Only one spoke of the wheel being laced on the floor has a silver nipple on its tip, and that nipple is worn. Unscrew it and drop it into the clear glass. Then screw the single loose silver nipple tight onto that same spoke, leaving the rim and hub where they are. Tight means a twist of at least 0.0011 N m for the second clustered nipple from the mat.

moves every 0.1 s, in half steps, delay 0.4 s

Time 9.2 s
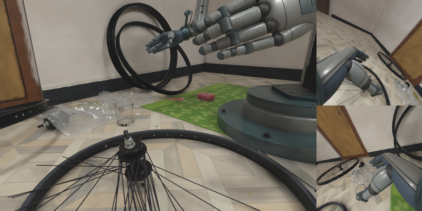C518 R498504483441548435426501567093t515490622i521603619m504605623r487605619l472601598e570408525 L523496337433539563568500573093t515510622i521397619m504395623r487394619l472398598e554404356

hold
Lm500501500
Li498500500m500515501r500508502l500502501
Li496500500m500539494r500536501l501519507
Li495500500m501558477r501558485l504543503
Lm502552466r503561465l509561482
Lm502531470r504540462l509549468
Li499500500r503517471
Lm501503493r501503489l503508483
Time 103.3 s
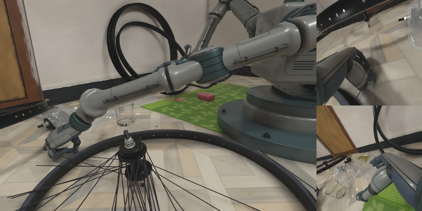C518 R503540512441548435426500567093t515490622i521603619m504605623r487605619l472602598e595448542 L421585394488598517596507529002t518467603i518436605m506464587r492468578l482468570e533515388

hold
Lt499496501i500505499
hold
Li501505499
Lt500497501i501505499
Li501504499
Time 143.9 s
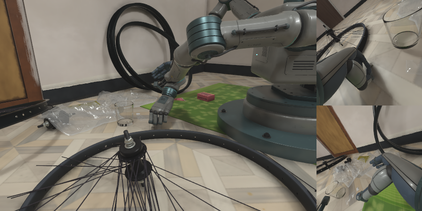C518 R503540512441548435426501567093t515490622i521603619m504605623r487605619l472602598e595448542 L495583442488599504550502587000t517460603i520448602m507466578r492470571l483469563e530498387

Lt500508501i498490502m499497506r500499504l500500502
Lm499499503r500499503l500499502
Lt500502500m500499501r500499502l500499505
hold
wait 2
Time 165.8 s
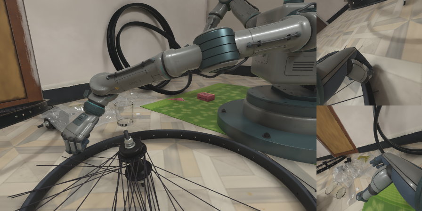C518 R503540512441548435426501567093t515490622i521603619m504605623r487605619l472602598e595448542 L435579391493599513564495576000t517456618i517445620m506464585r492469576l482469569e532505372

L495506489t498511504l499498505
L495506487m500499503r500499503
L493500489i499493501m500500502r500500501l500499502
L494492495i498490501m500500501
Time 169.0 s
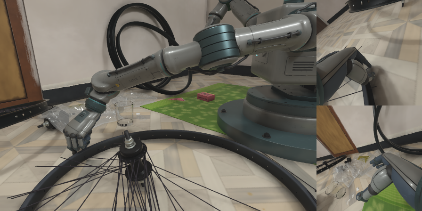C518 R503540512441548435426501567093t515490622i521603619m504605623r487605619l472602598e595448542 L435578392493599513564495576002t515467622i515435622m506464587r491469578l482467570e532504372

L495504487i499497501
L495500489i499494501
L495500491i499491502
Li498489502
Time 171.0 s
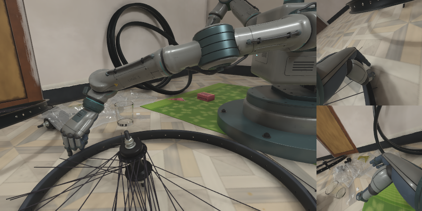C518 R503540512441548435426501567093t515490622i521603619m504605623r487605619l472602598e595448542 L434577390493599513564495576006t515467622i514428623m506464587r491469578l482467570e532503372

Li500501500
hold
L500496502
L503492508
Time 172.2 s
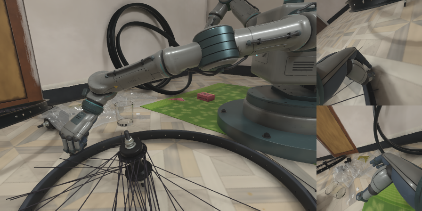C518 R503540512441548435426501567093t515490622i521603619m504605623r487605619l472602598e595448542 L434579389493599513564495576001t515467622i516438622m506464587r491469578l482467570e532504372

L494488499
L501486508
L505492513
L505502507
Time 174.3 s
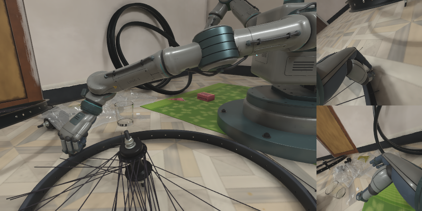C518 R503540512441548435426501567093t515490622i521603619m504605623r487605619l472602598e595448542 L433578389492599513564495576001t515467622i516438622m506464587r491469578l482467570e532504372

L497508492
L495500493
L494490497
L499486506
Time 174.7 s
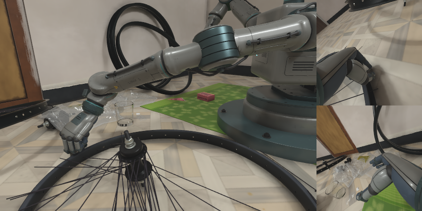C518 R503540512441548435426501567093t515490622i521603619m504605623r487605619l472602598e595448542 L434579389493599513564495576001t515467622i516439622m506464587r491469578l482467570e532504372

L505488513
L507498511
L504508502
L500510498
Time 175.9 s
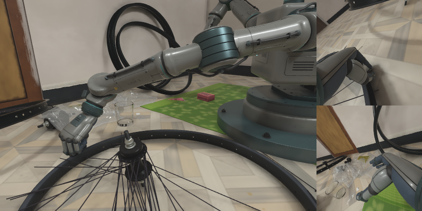C518 R503540512441548435426501567093t515490622i521603619m504605623r487605619l472602598e595448542 L434580388493599513564495576001t515467622i516438622m506464587r491469578l482467570e532505372

L504510502
L500508500
L498506496
L499508492
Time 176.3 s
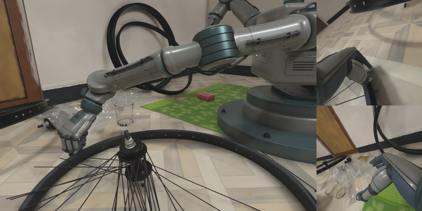C518 R503540512441548435426501567093t515490622i521603619m504605623r487605619l472602598e595448542 L433577389493599513564495576001t515467622i516438622m506464587r491469578l482467570e532504372

L499508494
L497500494
L494490497
L499486506
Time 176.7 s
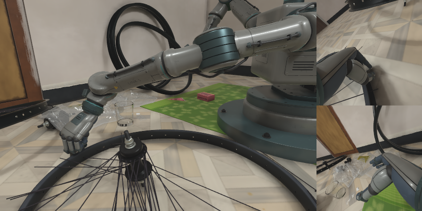C518 R503540512441548435426501567093t515490622i521603619m504605623r487605619l472602598e595448542 L434579389493599513564495576001t515467622i516439622m506464587r491469578l482467570e532505372

L505490513
L505500509
L504506502
L502508498
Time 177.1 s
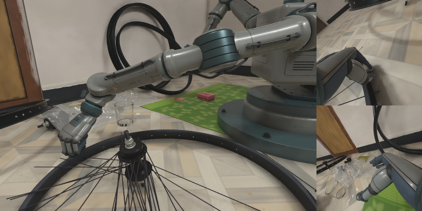C518 R503540512441548435426501567093t515490622i521603619m504605623r487605619l472602598e595448542 L433579388493599513564495576001t515467622i516438622m506464587r491469578l482467570e532505372

L498508496
L497508494
L499508492
L497504492
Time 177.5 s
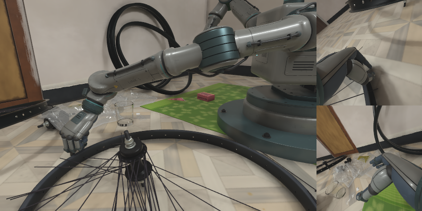C518 R503540512441548435426501567093t515490622i521603619m504605623r487605619l472602598e595448542 L434578389493599513564495576001t515467622i516438622m506464587r491469578l482467570e532505372

L495498493
L496496496
hold
hold
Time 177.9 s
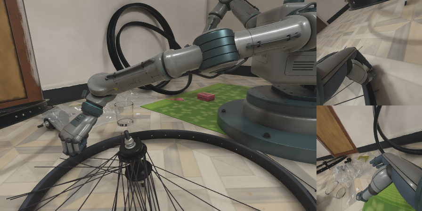C518 R503540512441548435426501567093t515490622i521603619m504605623r487605619l472602598e595448542 L433580388493599513564495576001t515467622i516438622m506464587r491469578l482467570e533506372

hold
L503490510
L508486519
L506492515
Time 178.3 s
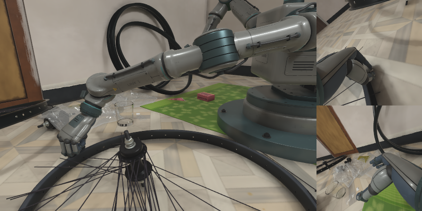C518 R503540512441548435426501567093t515490622i521603619m504605623r487605619l472602598e595448542 L433580387493599513564495576001t515467622i516438622m506464587r491469578l482467570e532506372

L504506504
L502510498
L501508494
L497506492
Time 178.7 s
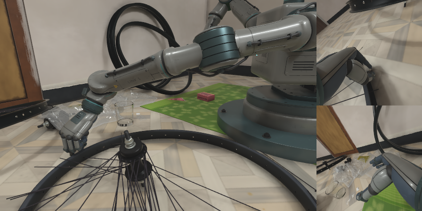C518 R503540512441548435426501567093t515490622i521603619m504605623r487605619l472602598e595448542 L434578389492599513564495576001t515467622i516438622m506464587r491469578l482467570e532504372

L497508494
L496500496i500499500
L496490498
L500486504
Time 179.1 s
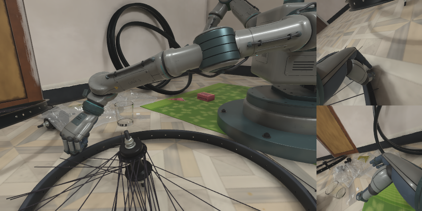C518 R503540512441548435426501567093t515490622i521603619m504605623r487605619l472602598e595448542 L434579389492599513564495576000t515467622i516439622m506464587r491469578l482467570e533505371

L505490513
L505498511
L504506504
L502510498
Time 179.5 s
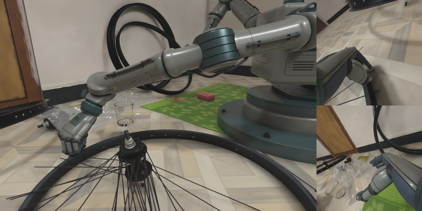C518 R503540512441548435426501567093t515490622i521603619m504605623r487605619l472602598e595448542 L433578388493599513564495576001t515467622i516438622m506464587r491469578l482467570e532505372

L499508494
L497508492
L499508494
L496498496i500501500
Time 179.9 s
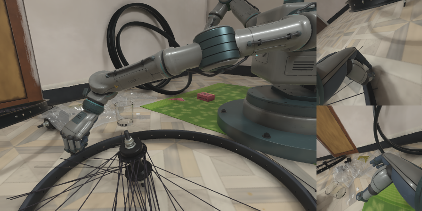C518 R503540512441548435426501567093t515490622i521603619m504605623r487605619l472602598e595448542 L434579390493599513564495576001t515467622i516438622m506464587r491469578l482467570e532504372

L494490495
L500488504
L505490513
L505498511
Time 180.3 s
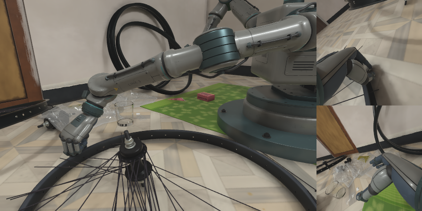C518 R503540512441548435426501567093t515490622i521603619m504605623r487605619l472602598e595448542 L434580388493599513564495576001t515467622i516437622m506464587r491469578l482467570e533505372

L504506504
L502510498
L499508494
L497508492
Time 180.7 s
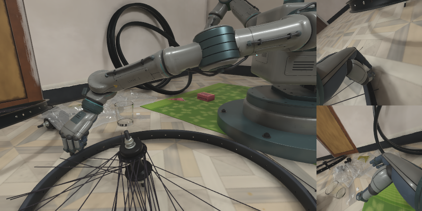C518 R503540512441548435426501567093t515490622i521603619m504605623r487605619l472602598e595448542 L434578389493599513564495576001t515467622i516439622m506464587r491469578l482467570e532504372

L499506494i500499500
L496498496
L494490497
L499488506
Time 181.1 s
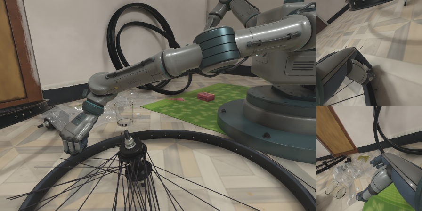C518 R503540512441548435426501567093t515490622i521603619m504605623r487605619l472602598e595448542 L434579389493599513564495576000t515467622i516439622m506464587r491469578l482467570e532505372

L505490511
L505498509
L504506504
L502510498
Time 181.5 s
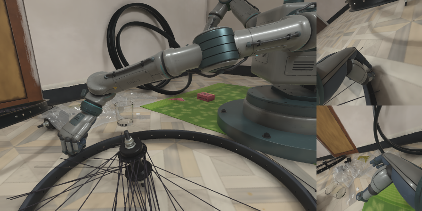C518 R503540512441548435426501567093t515490622i521603619m504605623r487605619l472602598e595448542 L433578388493599513564495576001t515467622i516438622m506464587r491469578l482467570e532505372

L499508494
L497508494
L499508494
L497502492
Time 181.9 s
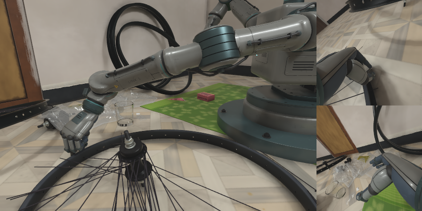C518 R503540512441548435426501567093t515490622i521603619m504605623r487605619l472602598e595448542 L434579389493599513564495576001t515467622i516438622m506464587r491469578l482467570e532504372

L495498491i500501500
hold
hold
hold
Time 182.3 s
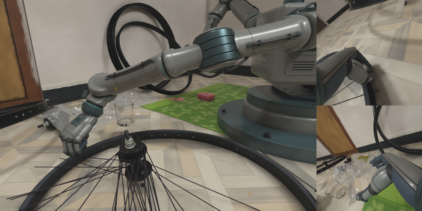C518 R503540512441548435426501567093t515490622i521603619m504605623r487605619l472602598e595448542 L434580388493599513564495576001t515467622i516438622m506464587r491469578l482467570e532505372

L503492508
L506486517
L507492513
L504504504
L500510498
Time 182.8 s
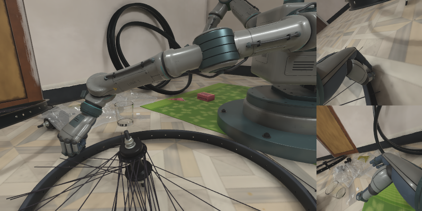C518 R503540512441548435426501567093t515490622i521603619m504605623r487605619l472602598e595448542 L433580387493599513564495576001t515467622i516438622m506464587r491469578l482467570e532505372

L498508496
L499506492
L499506492
L497500494
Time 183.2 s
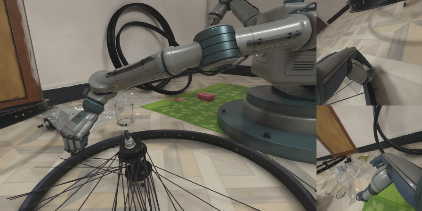C518 R503540512441548435426501567093t515490622i521603619m504605623r487605619l472602598e595448542 L434578389493599513564495576001t515467622i516438622m506464587r491469578l482467570e532504371

L494490497
L499486506
L505490513
L505500509
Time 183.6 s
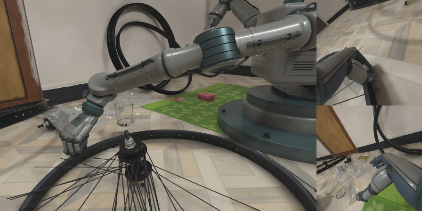C518 R503540512441548435426501567093t515490622i521603619m504605623r487605619l472602598e595448542 L434580388493599513564495576001t515467622i516438622m506464587r491469578l482467570e532505372

L504508504
L502510498
L499508494
L497508492
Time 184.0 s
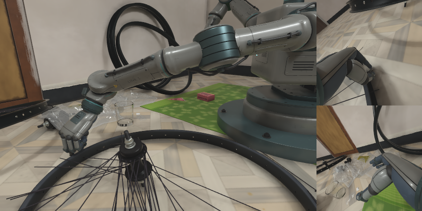C518 R503540512441548435426501567093t515490622i521603619m504605623r487605619l472602598e595448542 L434578389493599513564495576001t515467622i516438622m506464587r491469578l482467570e532504371

L499506494
L496498496
L494490497
L499486506
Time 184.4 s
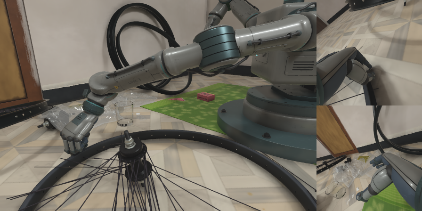C518 R503540512441548435426501567093t515490622i521603619m504605623r487605619l472602598e595448542 L434579389493599513564495576000t515467622i516439622m506464587r491469578l482467570e532504372

L505490513
L505500509
L504508504
L502510498
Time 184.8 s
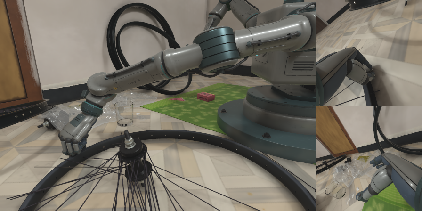C518 R503540512441548435426501567093t515490622i521603619m504605623r487605619l472602598e595448542 L433579388493599513564495576001t515467622i516438622m506464587r491469578l482467570e532505372

L501508494
L499506492
L497508492
L494500495
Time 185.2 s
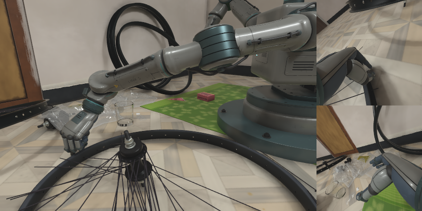C518 R503540512441548435426501567093t515490622i521603619m504605623r487605619l472602598e595448542 L434578389493599513564495576001t515467622i516438622m506464587r491469578l482467570e532504372

L494490497
L499484506
L505490513
L507500509
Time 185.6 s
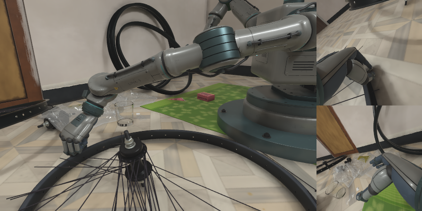C518 R503540512441548435426501567093t515490622i521603619m504605623r487605619l472602598e595448542 L434580388493599513564495576001t515467622i516438622m506464587r491469578l482467570e532505372

L506508503
L500508498
L498508496
L499508494
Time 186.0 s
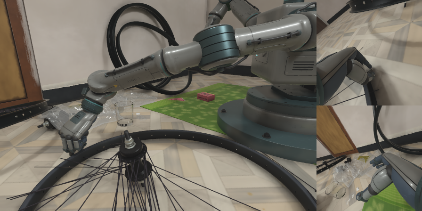C518 R503540512441548435426501567093t515490622i521603619m504605623r487605619l472602598e595448542 L434578389493599513564495576001t515467622i516438622m506464587r491469578l482467570e532504372

L497508492
L495504491
L495498493
L496496496
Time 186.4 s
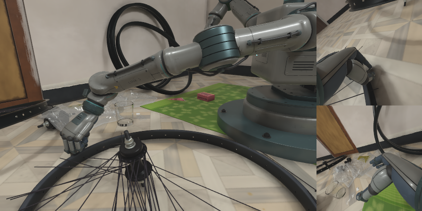C518 R503540512441548435426501567093t515490622i521603619m504605623r487605619l472602598e595448542 L434579389493599513564495576001t515467622i516438622m506464587r491469578l482467570e532504372

hold
hold
L503490508
L506484517
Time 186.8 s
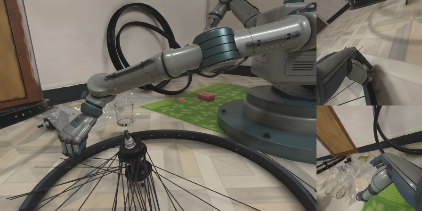C518 R503540512441548435426501567093t515490622i521603619m504605623r487605619l472602598e595448542 L433580387493599513564495576001t515467622i516438622m506464587r491469578l482467570e532505372

L507492513
L506508505
L502510498
L498508496
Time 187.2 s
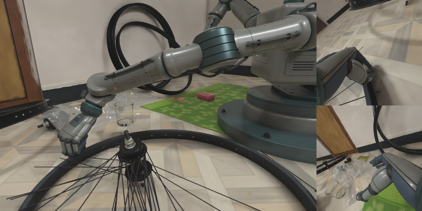C518 R503540512441548435426501567093t515490622i521603619m504605623r487605619l472602598e595448542 L433579388493599513564495576001t515467622i516438622m506464587r491469578l482467570e532504372

L497508492
L499508492
L497500494
L494490497
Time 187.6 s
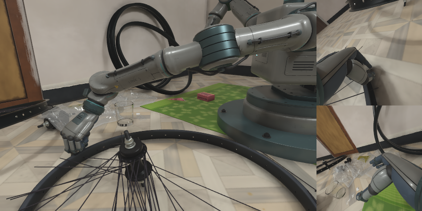C518 R503540512441548435426501567093t515490622i521603619m504605623r487605619l472602598e595448542 L434579389493599513564495576001t515467622i516438622m506464587r491469578l482467570e532504371

L499486506
L505488513
L507500511
L504508504
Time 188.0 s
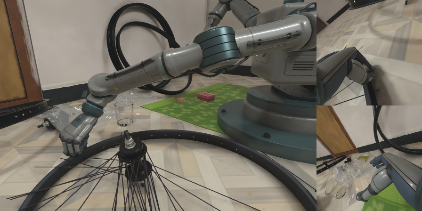C518 R503540512441548435426501567093t515490622i521603619m504605623r487605619l472602598e595448542 L434580387493599513564495576001t515467622i516438622m506464587r491469578l482467570e532505372

L500510498
L498506496
L499508492
L499508492
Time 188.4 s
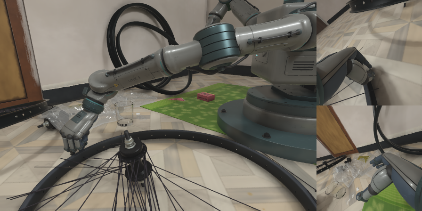C518 R503540512441548435426501567093t515490622i521603619m504605623r487605619l472602598e595448542 L434578389493599513564495576001t515467622i516438622m506464587r491469578l482467570e532503371

L497500494
L494490497
L499486506
L505488513e498500496
